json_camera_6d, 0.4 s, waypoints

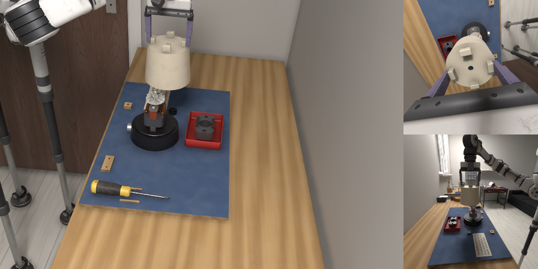R -90 -259 1152, -7 79 61, -100 -9 0, 95. Base. Camera 827, 8 -79 -61
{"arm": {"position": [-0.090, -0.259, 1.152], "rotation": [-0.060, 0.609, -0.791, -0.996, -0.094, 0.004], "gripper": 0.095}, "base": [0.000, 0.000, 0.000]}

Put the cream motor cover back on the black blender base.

{"arm": {"position": [-0.120, -0.230, 1.123], "rotation": [-0.061, 0.608, -0.792, -0.995, -0.097, 0.002], "gripper": 0.085}, "base": [0.000, 0.000, 0.000]}
